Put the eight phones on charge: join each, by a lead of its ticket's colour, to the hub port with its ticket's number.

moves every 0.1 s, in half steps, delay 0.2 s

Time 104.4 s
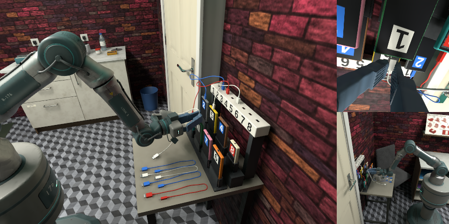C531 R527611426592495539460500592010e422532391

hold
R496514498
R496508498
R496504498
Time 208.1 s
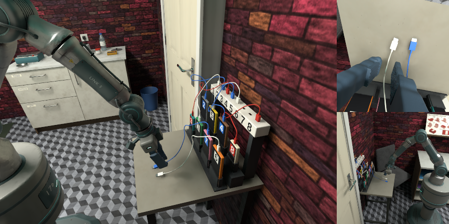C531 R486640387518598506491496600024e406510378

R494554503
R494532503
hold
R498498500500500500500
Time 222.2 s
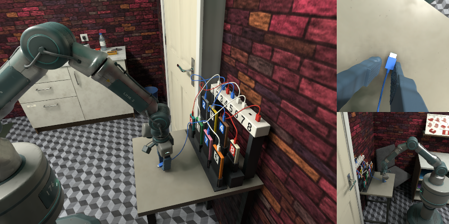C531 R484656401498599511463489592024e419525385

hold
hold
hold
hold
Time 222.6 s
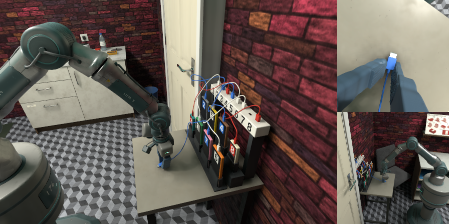C531 R484656401498599511463489592014e419525385

hold
R507476494498498499500
R514450489496488498500
R521438483494456493500
R518448480493422492500
R518460481491402492500
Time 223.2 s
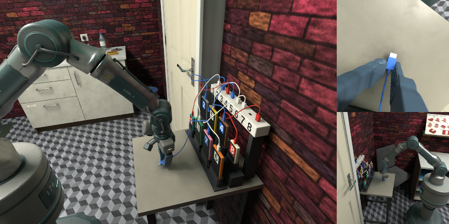C531 R486650400498600509457491590014e417523384

R521458481489402491500
R529436475483422478500
R542410469478448457500
R552384464482474435500
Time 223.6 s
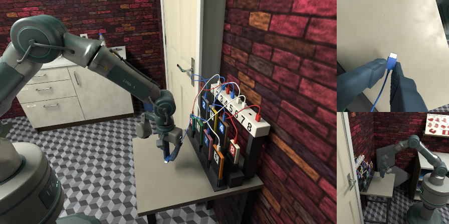C531 R492640395504600501409503542014e413518384

R558372467492490421500
R561366470508494416500
R561364474521490416500
R560362473527488416500
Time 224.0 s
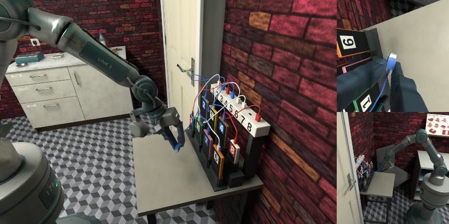C531 R502619389545589496415544529014e400505382

R562362476533488419500
R573378492551492427500
R586404510573492440500
R602442522587504470500
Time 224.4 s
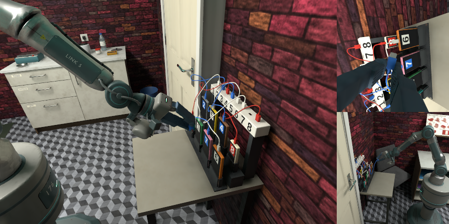C531 R514592384585551515447577535014e388496375

R610472526596514501500
R612488528597520523500
R608494525595522529500
R612498524577520525500
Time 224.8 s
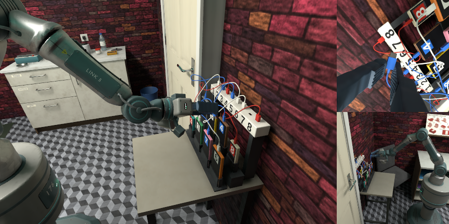C531 R535582389592523532461550577014e400504371

R616502524555516518500
R602506522530510509500
R575506518
R537502509
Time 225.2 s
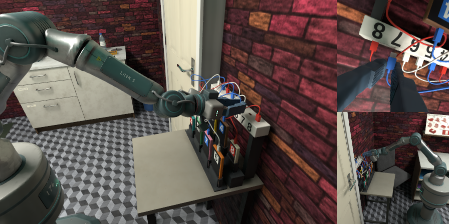C531 R560582394592523532467501594014e417521373

R512500502
hold
hold
hold
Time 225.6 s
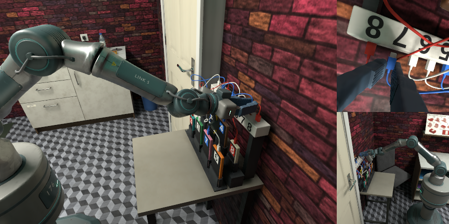C531 R565583395592522532468500595014e420525374

hold
hold
hold
R499498502502496501500
R501500503502494501500
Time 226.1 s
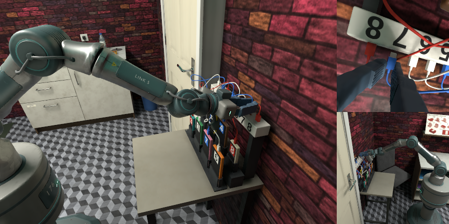C531 R565583395592522531468500595014e420525374

R501502503
R499502502501498498500
R497502503
R496504501
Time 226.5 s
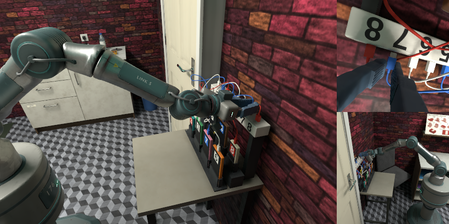C531 R565584395591522534465499594014e421527373

R497506501
R497510501
R497516501
R497524501
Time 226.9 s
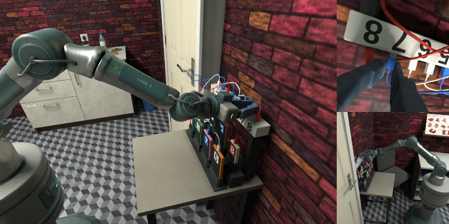C531 R565585395591521534465499594014e421527373

R497528501
R497532501
R497532501
hold
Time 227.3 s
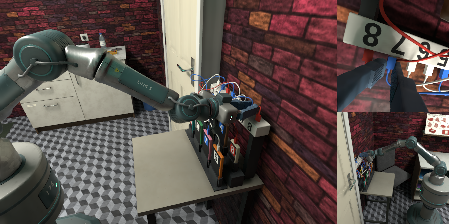C531 R565586395592520535465500594014e422528373

R497514501
R497506501
R497498501
R497492501
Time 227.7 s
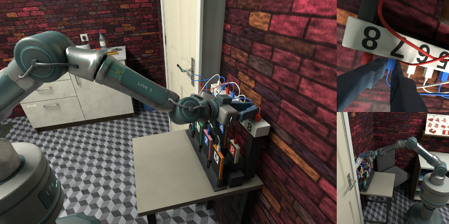C531 R565587395592520535465499594014e422529373

R497490501
hold
hold
R497494501
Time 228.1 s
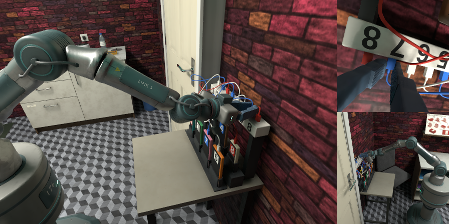C531 R565587395591522534465499594014e421528373

R497498501500500500510
R497500501500500500507
hold
hold
R492500497
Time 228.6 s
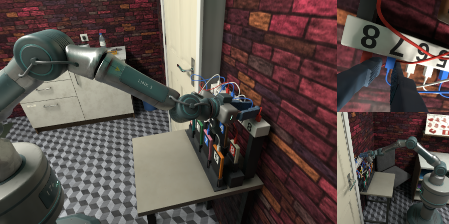C531 R565587396591522534465499594021e422528373

R472498490
R443492481
R408486467
R385478460
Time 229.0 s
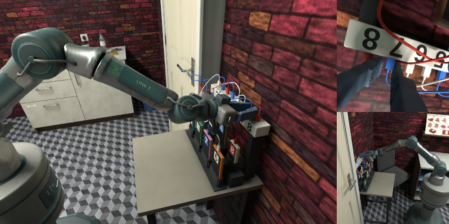C531 R563587395591522534465499594021e421527373

R370476465
R367476481500500500524
R367478513499504504500
R371478542496508507500
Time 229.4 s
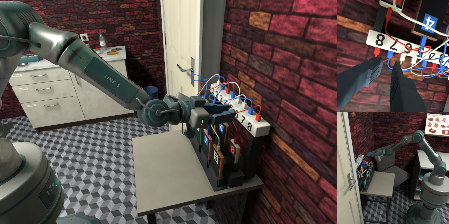C531 R537583387592522534465499594021e404508369

R376476568494510511500
R383478577494512513500
R390480577496512513500
R398482572497510512500
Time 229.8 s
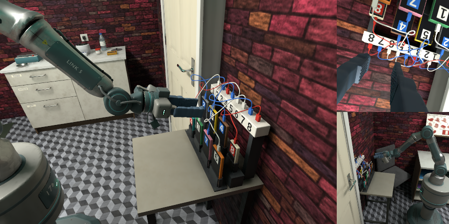C531 R515579395592527528471499596045e390497374

R416484558498508510500
R439488542497506505500
R467494522
R488498510500500502500
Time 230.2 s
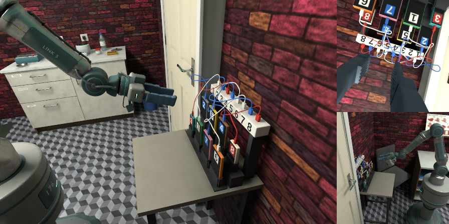C531 R496576409592534520479500598045e370488381

R498498502
hold
hold
hold
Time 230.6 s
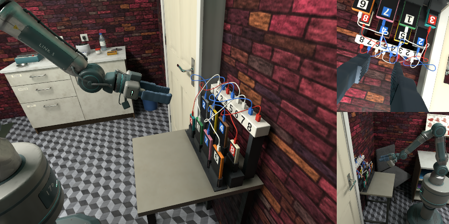C531 R495576410592535520479500598045e369488381

hold
hold
hold
hold
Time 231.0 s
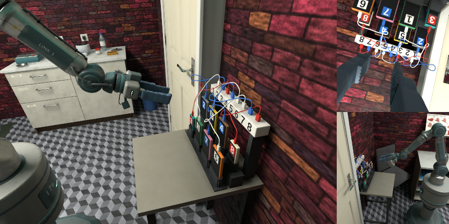C531 R495576410592535520479500598045e369487381

hold
hold
hold
hold
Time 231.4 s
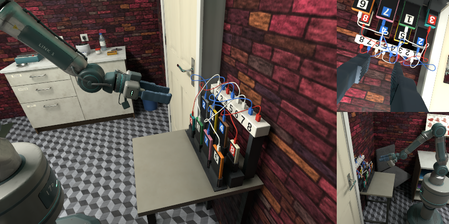C531 R495576410592535520479500598045e369487381

done
